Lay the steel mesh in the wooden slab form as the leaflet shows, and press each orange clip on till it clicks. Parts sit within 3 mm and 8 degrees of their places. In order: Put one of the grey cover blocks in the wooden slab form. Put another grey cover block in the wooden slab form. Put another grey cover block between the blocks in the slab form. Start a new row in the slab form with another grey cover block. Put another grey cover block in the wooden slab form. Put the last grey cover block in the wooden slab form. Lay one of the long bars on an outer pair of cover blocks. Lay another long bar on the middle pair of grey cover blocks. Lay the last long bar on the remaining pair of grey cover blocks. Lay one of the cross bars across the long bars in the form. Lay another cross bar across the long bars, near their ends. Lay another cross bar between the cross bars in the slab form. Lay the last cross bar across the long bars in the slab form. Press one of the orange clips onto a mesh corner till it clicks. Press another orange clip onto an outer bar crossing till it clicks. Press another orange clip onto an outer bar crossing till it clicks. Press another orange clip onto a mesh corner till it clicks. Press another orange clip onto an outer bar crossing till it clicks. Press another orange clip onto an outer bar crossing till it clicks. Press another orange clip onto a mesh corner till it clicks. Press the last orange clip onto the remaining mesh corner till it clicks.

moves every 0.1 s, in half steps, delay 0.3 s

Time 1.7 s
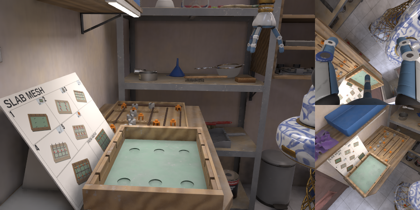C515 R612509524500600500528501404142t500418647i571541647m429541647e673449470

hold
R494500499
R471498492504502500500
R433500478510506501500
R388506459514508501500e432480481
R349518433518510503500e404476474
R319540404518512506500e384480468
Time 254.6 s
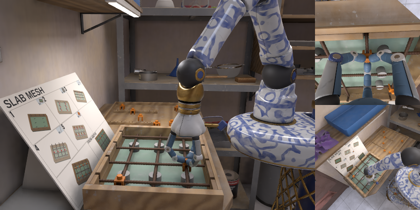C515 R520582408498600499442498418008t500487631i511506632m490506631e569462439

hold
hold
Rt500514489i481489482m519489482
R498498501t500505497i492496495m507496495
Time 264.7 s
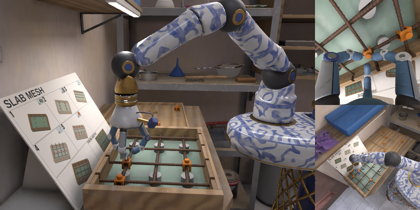C515 R479577414498600500409498458028t500477632i519510632m481511632e551480436

R530498629
R531500631e514464550
R528500630
R529500632502502499500
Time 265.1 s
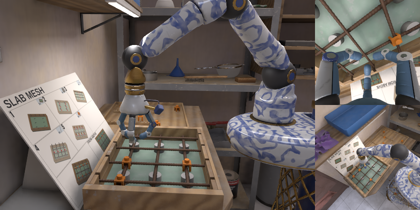C515 R485575441498600500409498458030t500477632i520511632m480512632e554470448

R529500632
R529498632
R528498630
R528500630
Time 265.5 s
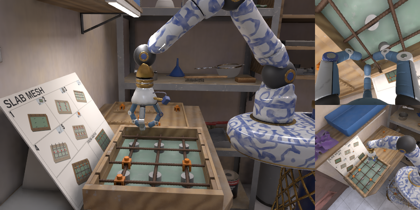C515 R491575466498600500409498459030t500477632i520511632m480512632e557464459

R527500629502502499500
R527502624
R523512603
R518524578
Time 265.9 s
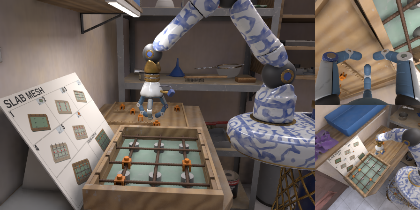C515 R497575493498600501409499459030t500477632i520511632m480512632e558462472

R511536545
R504540518
R502528503
hold
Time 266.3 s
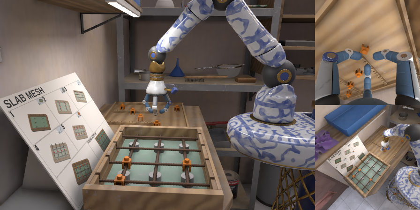C515 R501580510499600501408499460030t500477632i520511632m480512632e556464480

R500500500
hold
R500502500t500504500i498499500m502499500
R500508500t500506500i496498500m504498500
